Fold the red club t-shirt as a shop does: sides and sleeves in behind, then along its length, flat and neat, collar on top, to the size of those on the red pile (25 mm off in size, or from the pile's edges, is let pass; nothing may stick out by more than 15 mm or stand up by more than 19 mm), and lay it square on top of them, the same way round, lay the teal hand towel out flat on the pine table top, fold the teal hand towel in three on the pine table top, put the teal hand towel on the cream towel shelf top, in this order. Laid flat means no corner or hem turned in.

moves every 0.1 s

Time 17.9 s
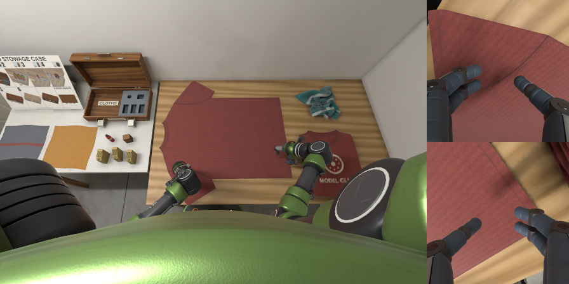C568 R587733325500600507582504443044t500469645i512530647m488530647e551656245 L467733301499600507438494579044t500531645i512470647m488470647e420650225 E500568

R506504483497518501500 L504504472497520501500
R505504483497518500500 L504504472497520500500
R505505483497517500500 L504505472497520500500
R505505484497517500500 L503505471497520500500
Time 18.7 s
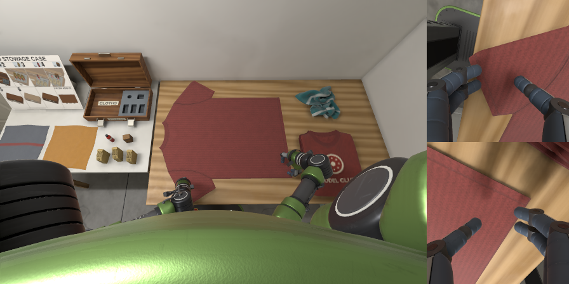C568 R591736315500600500551500414044t500469645i512530647m488530647e544655239 L469736282500600500480500598044t500531645i512470647m488470647e403644229 E500568

hold
hold
hold
hold
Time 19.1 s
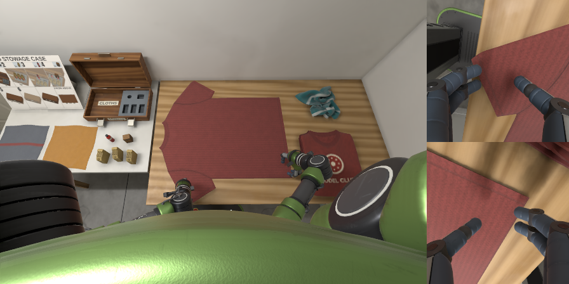C568 R591736314500600500550500414044t500469645i512530647m488530647e544655239 L469736281500600500482500598044t500531645i512470647m488470647e403644229 E500568

R500503499 L500502500
R500506499 L501505500
R501510499 L501509500
R501512500 L502512501
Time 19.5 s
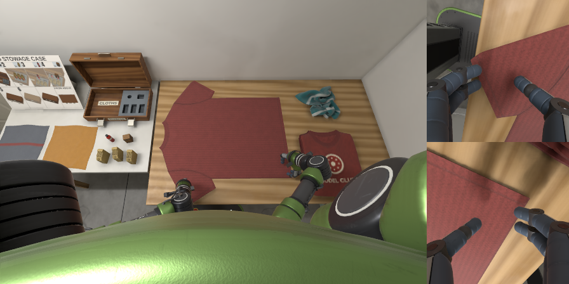C568 R591738314500600500550500414044t500469645i512530647m488530647e544655239 L470738281500600500482500598044t500531645i512470647m488470647e404644229 E500568

R501514500 L502515501
R500515500 L502515501
R500515500 L501515501
R500514500 L501514501
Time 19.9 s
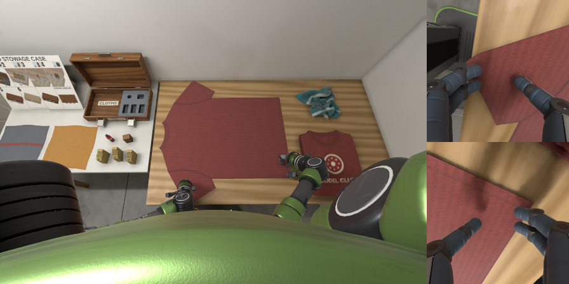C568 R591743314500600500550500414044t500469645i512530647m488530647e546655240 L470743282500600500482500598044t500531645i512470647m488470647e406646230 E500568

R500512499 L502512501
R501509499 L501510501
hold
R500502500
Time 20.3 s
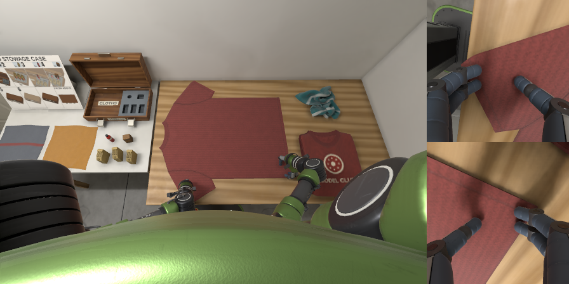C568 R591747314500600500550500414044t500469645i512530647m488530647e547656241 L470747282500600500482500598044t500531645i512470647m488470647e408647231 E500568

hold
hold
hold
R500501499 L500501499
R500502499 L500502499
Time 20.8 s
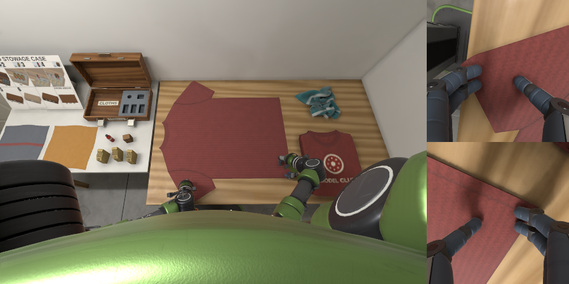C568 R591747314500600500550500414044t500469645i512530647m488530647e547656242 L470747282500600500482500598044t500531645i512470647m488470647e408647231 E500568

hold
R500502500
L500501500
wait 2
R500502501t500504500i500496500m500496500 L500501501t500496500i500505500m500505500
R499502502t500505500i500495500m500495500 L500502502t500495500
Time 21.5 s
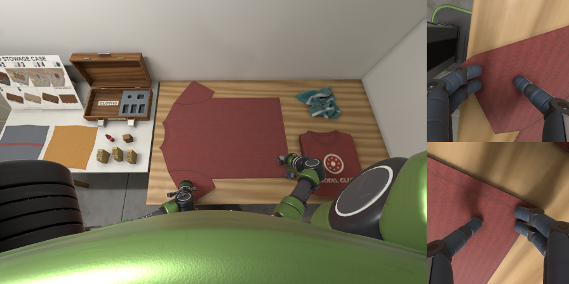C568 R591747315500600500550500414044t500469645i512530647m488530647e547656242 L470748283500600500482500598043t500531645i512470647m488470647e409647231 E500568

R498502503i500495500m500495500 L500502503t500495500i500506500m500505500
R498502503t500505500i500495500m500495500 L499502504t500495500i500506500m500505500
R498502503t500505500i500495500m500495500 L499501504t500495500i500505500m500505500
R498502502t500504500i500495500m500495500 L499501504t500495500i500505500m500505500
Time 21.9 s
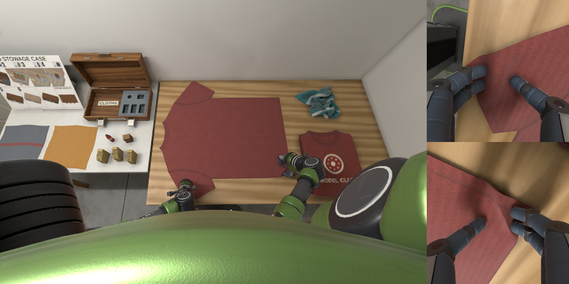C568 R591747316500600500550500414032t500475645i512524647m488524647e547656242 L470748284500600500482500598031t500525645i512477647m488476647e410647230 E500568

R498502502t500505500i500495500m500495500 L500501504t500495500i500505500m500505500
R497502502i500495500m500495500 L499502504t500495500i500505500m500505500
R497502503t500504500i500495500m500495500 L499501503t500495500i500505500m500505500
R497502503t500504500i500495500m500495500 L499501503t500495500i500505500m500505500
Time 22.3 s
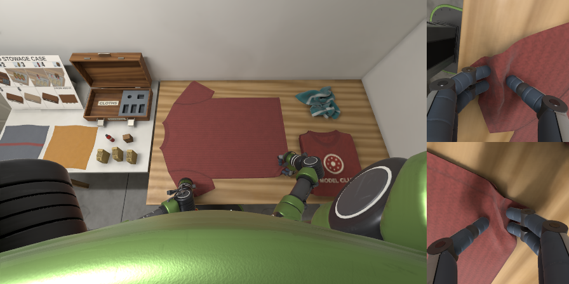C568 R590747317500600500550500414022t500480645i512519646m488519647e548656242 L470748285500600500482500598020t500519645i512482647m488481646e411647229 E500568

R498502503t500504500i500495500m500495500 L500501503t500495500i500505500m500505500
R498502502t500504500i500496500m500495500 L500501504t500495500i500505500m500505500
R498502502t500504500i500496500m500495500 L499501504t500495500i500505500m500505500
R498502502t500504500i500496500m500495500 L499501504t500495500i500505500m500505500
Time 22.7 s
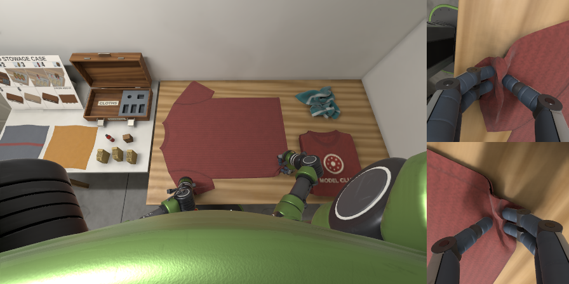C568 R589747318500600500550500414012t500485645i512514646m488514647e548656242 L470748286500600500482500598009t500514645i512488647m488487646e412648228 E500568

R498502502t500504500i500496500m500495500 Lt500495500i500505500m500505500
Rt500504500i500496500m500495500 Lt500495500i500505500m500505500
Rt500504500i500496500m500495500 Lt500495500i500506500m500505500
Rt500504500i500496500m500495500 Lt500494500i500506500m500505500
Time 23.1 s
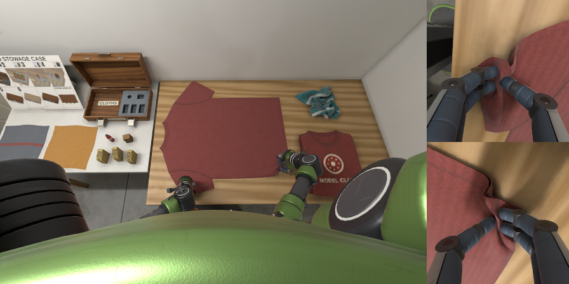C568 R589747319500600500550500414004t500488645i512510646m488510647e548656243 L470747287500600500482500598001t500510646i512492647m488491647e412648227 E500568

Rt500505500i500495500m500495500 L500502499t500499499i500507499m500506499
Rt500499500i500495500m500494500 Li500503499m500507499
Ri500494500m500496500 Lm500507499
Rt500500499i500493499m500498499 Lt500491497i500507497m500505498
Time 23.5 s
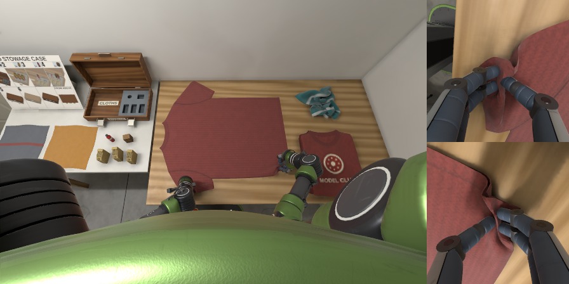C568 R589747319500600500550500414003t500487646i512506647m488507648e548656243 L470747287500600500482500598000t500512646i512494648m488495648e412648228 E500568

Rt500502499i500498499m500497499 Lt500480491i500515493m500512493
Rt500513494i500491495m500489495 Lt500471484i500523488m500520488
Rt500523489i500484491m500481491 Lt500469481i500525486m500522487
Rt500530483i500478487m500476487
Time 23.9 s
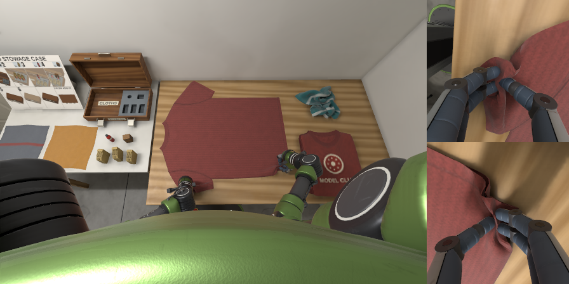C568 R589747319500600500550500414000t500488645i512505646m488505647e548656243 L470748287500600500482500598000t500509645i512495647m488495646e412648227 E500568

Lt500471482
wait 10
R500501499 L500497501
R499499499 L500493504
R499497500 L500486507
R499494501 L500481510
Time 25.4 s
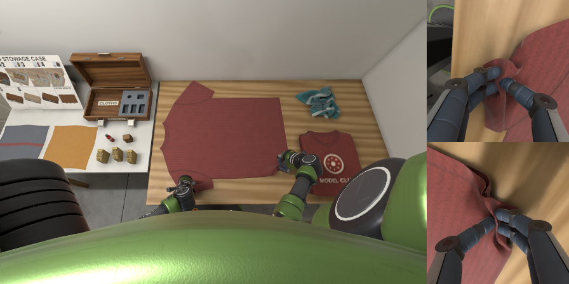C568 R589747318500600500550500414000t500488645i512505646m488505647e548656242 L470745288500600500482500598000t500509645i512495647m488496646e412647226 E500568

R500492502 L500476513
R500491502 L500474516
R500492503500501500500 L500473519
R500492504500502500500 L500473521
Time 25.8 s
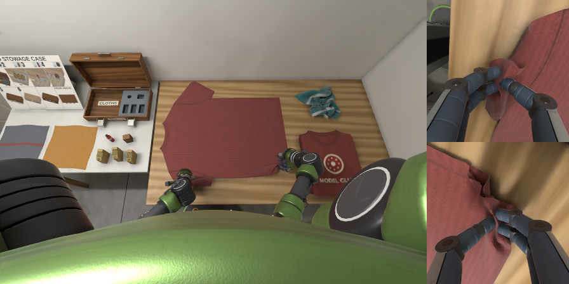C568 R589744319500600500550500413000t500488645i512505646m488505647e548656242 L470737294500600500482500598000t500509645i512495647m488496646e415647222 E500568

R500493506500503500500 L500473523
R500494506500504500500 L499474524
R500494507500504500500 L499475525
R500494507501505500500 L499477526
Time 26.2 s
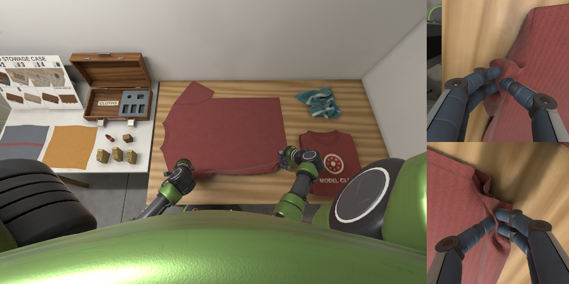C568 R589742322500600500546500411000t500488645i512505646m488505647e548656242 L469728302500600500482500598000t500509645i512495647m488496646e421648220 E500568

R500494507501505500500 L500479526
R500495506500504500500 L500481525
R500496506500504500500 L499483525
R500496507500504500500 L499484525
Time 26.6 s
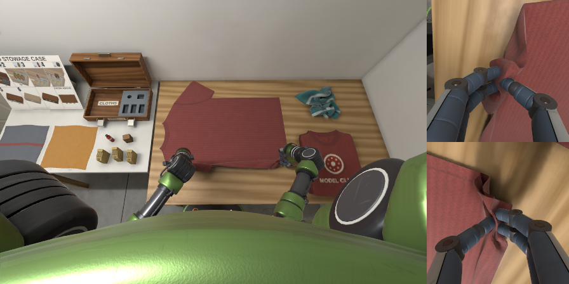C568 R589740324500600500542500409000t500488645i512505646m488505647e549656242 L469721311500600500482500598000t500509645i512495647m488496646e427650222 E500568

R500497507500504500500 L500485525
R500497507500504500500 L500486525
R500497506500503500500 L500488524
R500497506500503500500 L499490522
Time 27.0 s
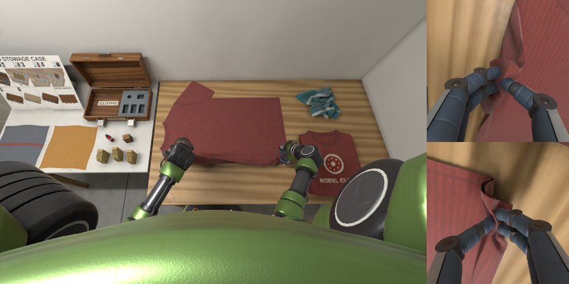C568 R589739327500600500537500407000t500488645i512505646m488505647e550656242 L469716320500600500482500598000t500509645i512495647m488496646e433653227 E500568

R500498505 L500492518
R500499503501502500500 L500495513
R500499501
L500499502
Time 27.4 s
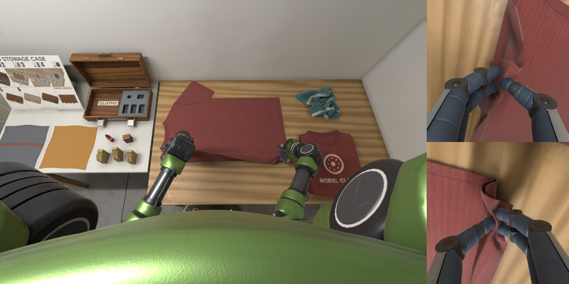C568 R589739328500600500535500406000t500488645i512505646m488505647e550656243 L469714326500600500482500598000t500509645i512495647m488496646e435654230 E500568

hold
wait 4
L499499498
R499499498
hold
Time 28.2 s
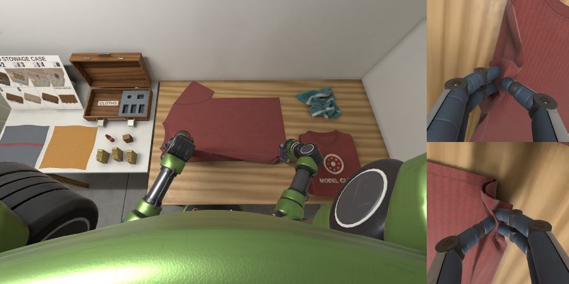C568 R589739328500600501535501406000t500488645i512505646m488505647e550656243 L469714326500600500482500598000t500509645i512495647m488496646e435654230 E500568

hold
L500500499
hold
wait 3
R500499501498501500500 L500500503
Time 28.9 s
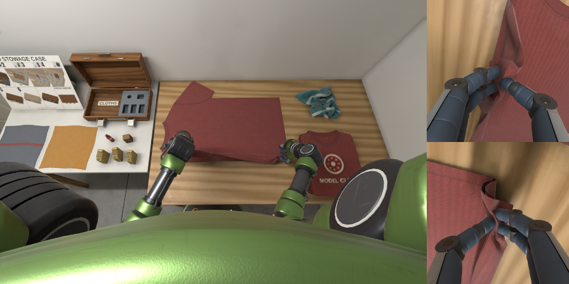C568 R589739328500600501535501406000t500488645i512505646m488505647e550656242 L469714326500600500482500598000t500509645i512495647m488496646e435654230 E500568

R500499503496501500500 L500501508499500500500
R500500505494502500500 L500503515497500500500
R500501506492502500500 L500504520496500500500
R500501507491502500500 L499507525496500500500
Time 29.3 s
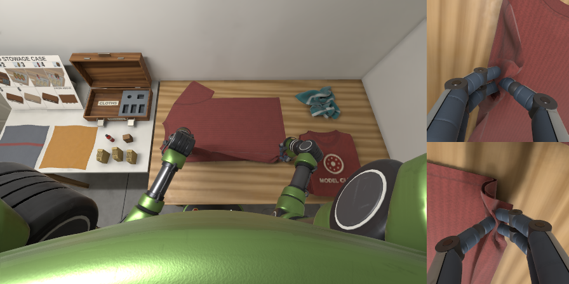C568 R589739330500600494533495406000t500488645i512505646m488505647e552656246 L469715330500600497482503598000t500509645i512495647m488496646e438655235 E500568

R500500508491503500500 L499509527496500500500
R500500508491503500500 L499511527495500500500
R500500508491503499500 L500512526495500500500
R500501507491503499500 L500514525495500500500
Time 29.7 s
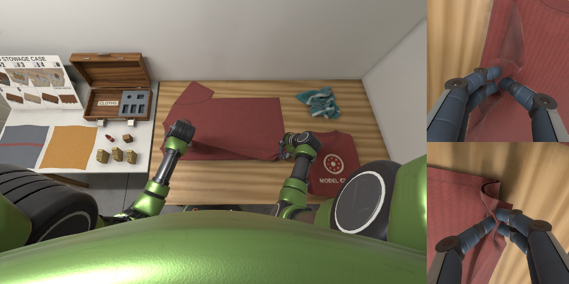C568 R589739332500599483530484406000t500488645i512505646m488505647e556656252 L469718340500600491482509598000t500509645i512496647m488496646e443656246 E500568

R500501506491503499500 L499517525495500500500
R499502506491503499500 L499520524495500500500
R499503506492503499500 L499522524496500500500
R499504506492503499500 L499523523496500500500
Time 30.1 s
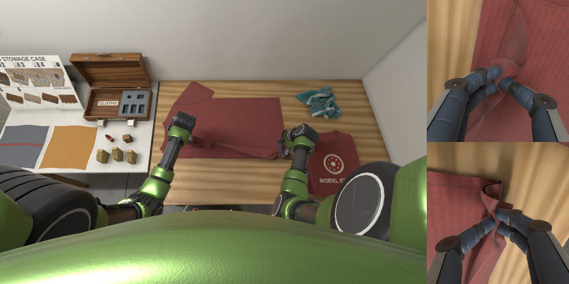C568 R588740334500596472526473407000t500488645i512505646m488505647e559656258 L469725348500599484482515597000t500509645i512496647m488495646e447656258 E500568

R500504506492502499500 L499523522496500500500
R500504506492502499500 L499522522496500500500
R500504506493502499500 L499521521497500500500
R500503506493502499500 L500519520497500500500
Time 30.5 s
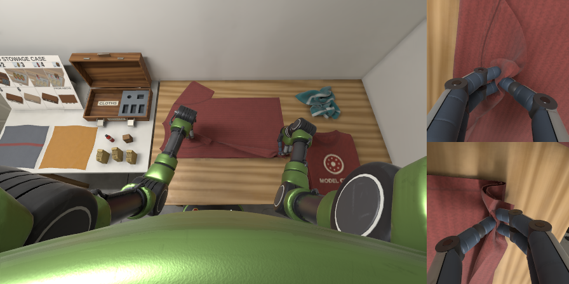C568 R589742336501593463523464410000t500488645i512505646m488505647e561655265 L469734356500598479482521596000t500509645i512496647m488495646e450654270 E500568

R500504505494503499500 L500518519
R500504505494503499500 L500516518498500500500
R499504505494502499500 L499515518498500500500
R499503505494502499500 L499514516
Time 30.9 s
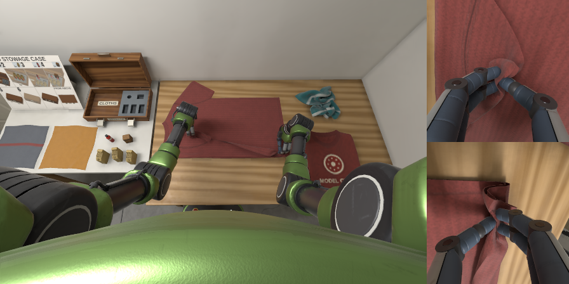C568 R589743338500590456520456412000t500488645i512505646m488505647e563653272 L469740363500597476482524596000t500509645i512496647m488495646e452651281 E500568

R499503505495502499500 L499513514499500500500
R500502503496501499500 L500510511499500500500
R500502502497501500500 L500506508
L500503504
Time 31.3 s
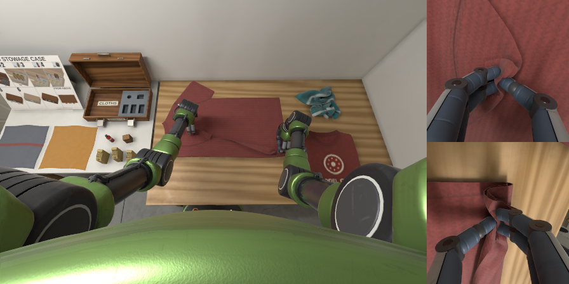C568 R589745339500587450518451415000t500488645i512505646m488505647e565652277 L469744367500597474482525595000t500509645i512496647m488495646e454647289 E500568

hold
hold
hold
L499499499
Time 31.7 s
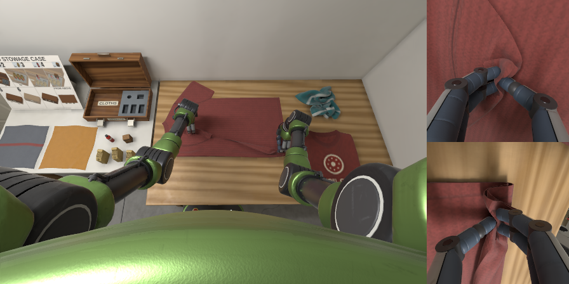C568 R589745340500587450518451415000t500488645i512505647m488505647e565651279 L469744368500597474482525595000t500509645i512496647m488495646e454646290 E500568

hold
R499499499501500499500t500528484 Lt500472483i500523487m500521488
R499499499504500499500t500518490i500488493m500488493 L499499500502500500500t500482489i500513492m500511493
R499498499508500500500t500499497i500508498m500507498 L499499501504500500500t500503498i500492499m500492499
R500498499511500500500t500485501i500521500m500521500 L499499501506500500500t500518500i500479500m500479500
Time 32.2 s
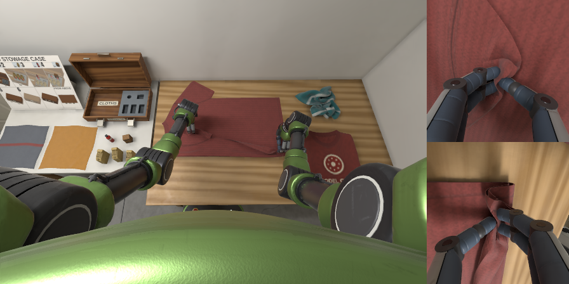C568 R588745340500589454518454413001t500489644i512507646m488506646e564652275 L468745368500597476482524596000t500509644i512494646m488494645e454647289 E500568

R500497500512500500500t500481502i500523501m500523501 L499499502506500500500t500522502i500476501m500477501
R500498500513500500500t500484502m500518501 L499499501506500500500t500518502m500482501
R499498501512500500500t500493500i500507500m500508500 L499498503506500499500t500507500i500492500m500492500
R499499501512500500500t500499500m500502500 L499499502506500500500t500501500i500498500m500498500
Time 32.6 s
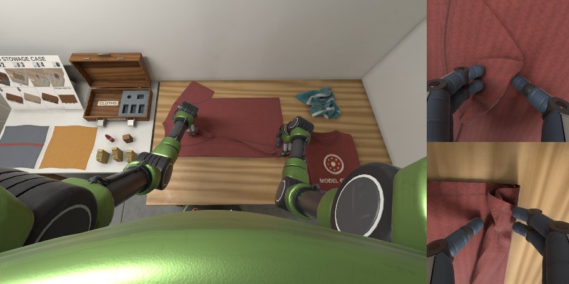C568 R589744341500595467518468407040t500471646i512528647m488528647e562654267 L468744370500599483482516597041t500530646i512472647m488472646e453648286 E500568

R499499502512500500500 L499499502506500500500
R500499501513500500500 L500499502507500500500
R500499501513500500500 L499499502507500500500
R500499501512500500500 L499499501506500500500
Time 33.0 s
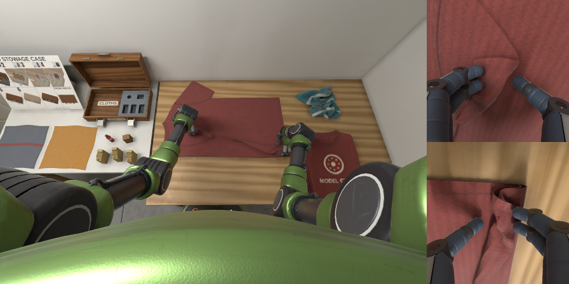C568 R589744342500598482518482403040t500471646i512528646m488528647e559656260 L468744371500600491482509598040t500529646i512472647m488472646e453650282 E500568

R499500502512500500500 L499499502506500500500
R500500503512500500500 L500499502506500500500
R500501503512500500500 L500500502506500500500
hold
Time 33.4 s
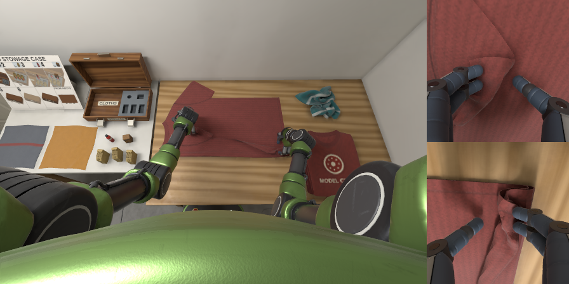C568 R589744344500600496518497402040t500471646i512528646m488528647e558656255 L468744372500600498482502598040t500529646i512472647m488472646e452651280 E500568

R499500499504500500500
L499499500
hold
hold
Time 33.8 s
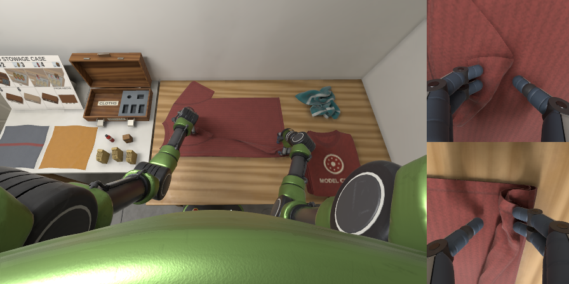C568 R588745344500600500518500402040t500471646i512528646m488528647e557656254 L468744373500600500482500598040t500529646i512472647m488472646e452651279 E500568

hold
R500499501502500499500 L500499501502500500500
R500499504503500500500 L501499504505500500500
R501499506505500500500 L502500507507500500500
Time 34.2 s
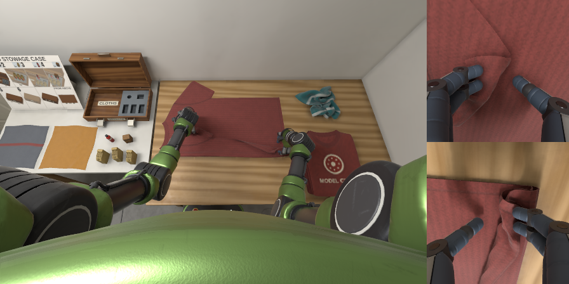C568 R589745345500600502518502402040t500471646i512528646m488528647e557656254 L468744374500600503482497598040t500529646i512472647m488472646e452651279 E500568

R501500509505500500500 L503500510509500500500
R502500511506500500500 L504500513509500500500
R501499514505500500500 L505499516510500500500
R502499516505500500500 L506499517509500499500
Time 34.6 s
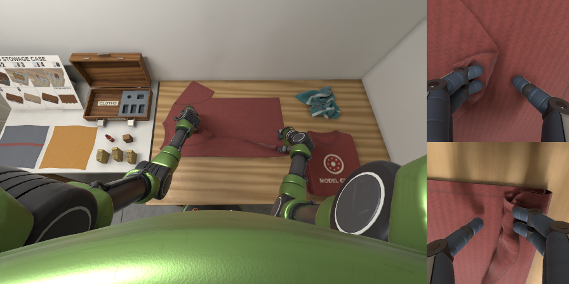C568 R589744349500600509518508402040t500471646i512528646m488528647e558656255 L470744379499599514482486597040t500529646i512472647m488472646e453651280 E500568

R502499517505500500500 L506499517509500499500
R501499517505500500500 L506498517509500500500
R502498517505500500500 L506498517509500500500
R501499517504500500500 L506497517508500500500
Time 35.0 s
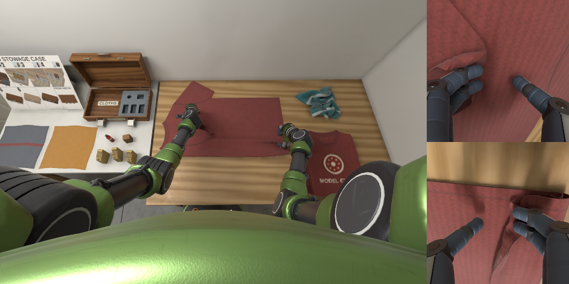C568 R590744356500599514518514403040t500471646i512528646m488528647e559656259 L472744386500597524482476595040t500529646i512472647m488472646e454649283 E500568

R502499517503500500500 L505498517507500500500
R501499518503500500500 L505497517507500500500
R501498519 L503497516507500500500
R501497519 L502495516506500500500
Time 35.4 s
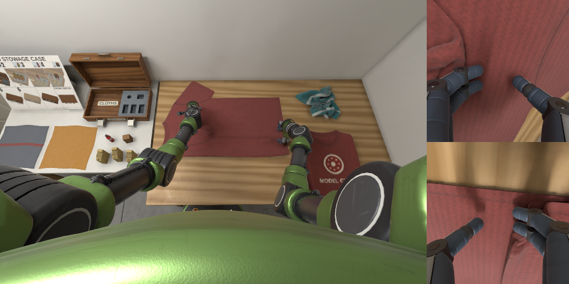C568 R591744363499599517518517403040t500471646i512528646m488528647e561655264 L474743392500595532482468593040t500529646i512472647m488472646e456647289 E500568

R501494518 L500493515506500500500
R500490518 L500488515505500500500
R500485518 L499485513505500500500
R500481518 L499481512504500500500
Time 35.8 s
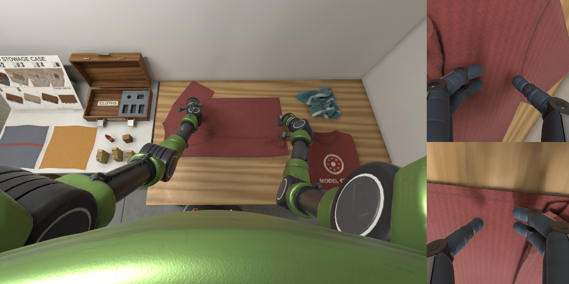C568 R591741369499599517518517403040t500471646i512528646m488528647e563654269 L474740398499593538482463591040t500529646i512472647m488472646e457645292 E500568

R500480516 L499480510504500500500
R500482513 L499482508
R500486509 L499486506
R500491505 L499491503
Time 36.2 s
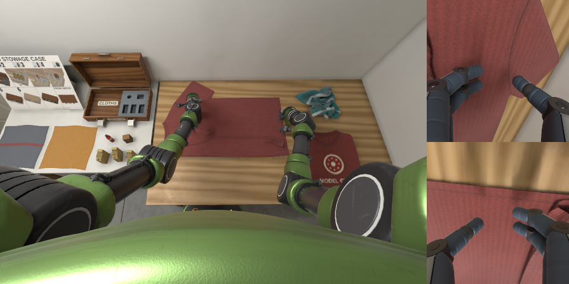C568 R591735374499599517518517403040t500471646i512528646m488528647e564653272 L474734401499592540482460590040t500529646i512472647m488472646e457646291 E500568

hold
hold
hold
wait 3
L499498498
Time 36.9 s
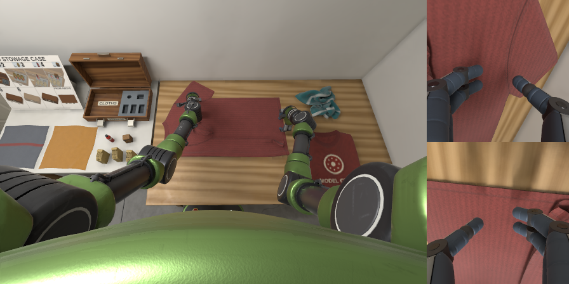C568 R591735374499599517518517403040t500471646i512528646m488528647e564653272 L474734401499592540482460590040t500529646i512472647m488472646e456646291 E500568

hold
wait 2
L499499499
R499499498 L498499498
R498499497 L498499497 B502499500
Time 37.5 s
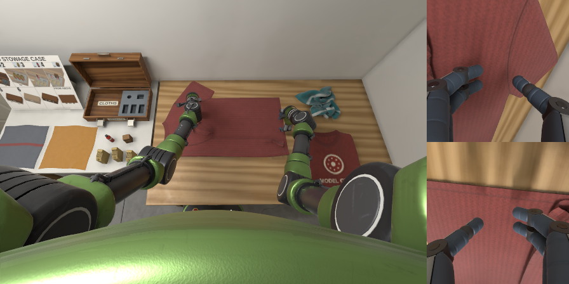C568 R591735374499599517518517403040t500471646i512528646m488528647e564653272 L474734401499592540482460590040t500529646i512472647m488472646e456646290 E500568

R496499495 L497499495 B504497500
R495499494 L496499494 B505496500
R495500493 L495499493 B506496500
R494499491 L494499490 B508495500
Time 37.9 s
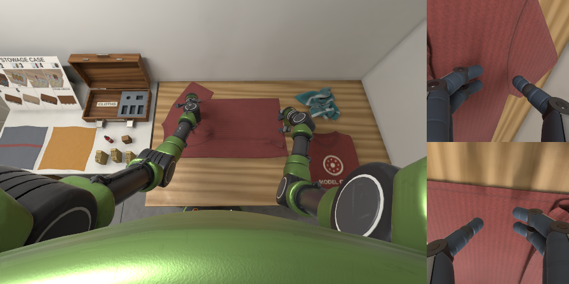C568 R590735373499599517518517403040t500471646i512528646m488528647e563654270 L472734399499592540482460590040t500529646i512472647m488472646e455647288 E500568

R493499489 L492499488 B509494500
R491499488 L491499488 B510493500
R491499487 L491499486 B510493499
R490499485 L490498486 B511492499
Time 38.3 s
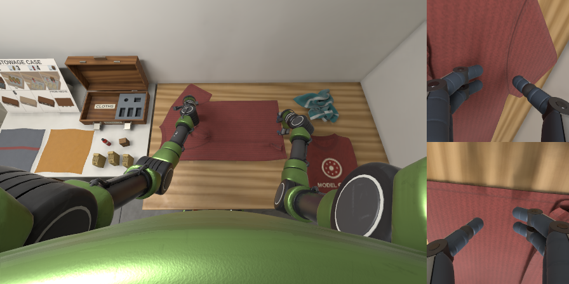C568 R587735369500599517518517403040t500471646i512528646m488528647e561655266 L470733396500592540482460590040t500529646i512472647m488472646e453650282 E500568

R490500484 L489499484 B512491500
R489499484 L489499483 B513491500
R489500484 L489499483 B514491500
R488499483 L488500483 B514490500
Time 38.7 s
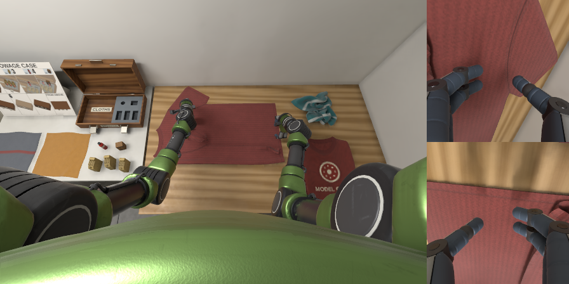C568 R583735364499599517518517403040t500471646i512528646m488528647e558656260 L466733390499592540482460590040t500529646i512472647m488472646e451652275 E500568

R488499482 L487499483 B514490500
R488500482 L488499483501500500500 B514490499
R488499482 L489499482 B514490499
R488499483 L488499482 B514490500
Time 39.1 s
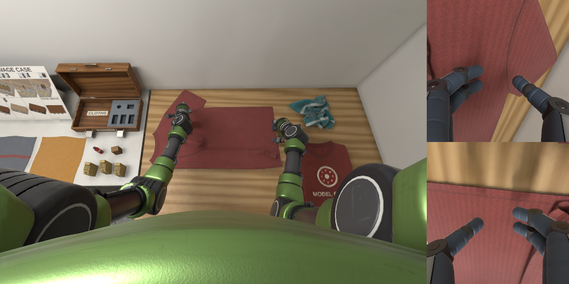C568 R580735358500598517518517403040t500471646i512528646m488528647e556656253 L462733384500591541482460590040t500529646i512472647m488472646e449654268 E500568

R489500483 L489499483 B513491500
R489499484 L489500484 B512492500
R489500484 L490500485 B512492500
R490499486 L490499485 B511492500
